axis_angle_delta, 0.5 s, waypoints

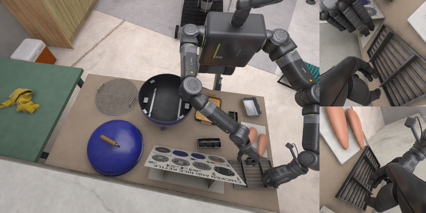R 615 127 95, 50 -7 -87, -1 100 -9, 24, tips 15 27 124, 24 66 125, 6 66 125, -10 40 66, -21 39 59. L 692 263 67, 41 16 -90, -17 98 9, 24, tips 15 -27 124, 24 -66 126, 6 -66 126, -10 -40 66, -21 -39 59. Base. Camera 781 -273 973, -45 -8 -89, -13 99 -3

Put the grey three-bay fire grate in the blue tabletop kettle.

right position: 0.7 2.8 -2.7; rotation: 0.05 -0.44 0.90 4.5; gripper: 2.3; thumb: 0.0 0.0 0.0; index: 0.0 0.0 0.0; middle: 0.0 0.0 0.0; ring: 0.0 0.0 0.0; little: 0.1 0.0 0.0
left position: 0.0 0.0 0.0; gripper: 2.4; thumb: 0.0 0.0 0.0; index: 0.0 0.0 0.0; middle: 0.0 0.0 0.0; ring: 0.0 -0.1 0.0; little: 0.0 0.0 0.0
base: 0.0 0.0 0.0
